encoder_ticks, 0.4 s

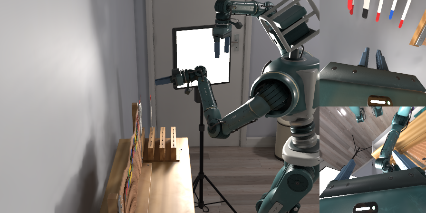R joints 145 12 -103 83 -37 97 -112, 353 -6 427, 0 0 -100, 0 100 0, 110. L joints 46 -6 -33 93 -46 -87 46, 628 120 287, 86 47 -17, -48 88 0, 21. Torso joints 432. Base. Camera -302 1728 849, 47 -81 -35, -87 -49 -3
3694,2187,874,2995,1623,3156,776,110,2576,1982,1669,3108,1529,1060,2566,21,432,0,0,2048

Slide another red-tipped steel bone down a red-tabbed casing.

3694,2187,875,2995,1623,3156,776,110,2558,1920,1619,2913,1455,1134,2733,21,432,0,0,2048
